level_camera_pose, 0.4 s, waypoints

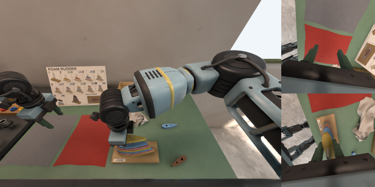R -69 398 155, 0 100 -1, 0 1 100, 29. L -403 391 239, 1 100 1, 0 -1 100, 59. Base. Head 0 43. Camera 587, 0 68 73, 100 0 0
R483600289500600499500501600029 L399598310501600501500499600059 B500500500 E500500

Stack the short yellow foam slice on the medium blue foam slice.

R483604289500600499500501600028 E500499
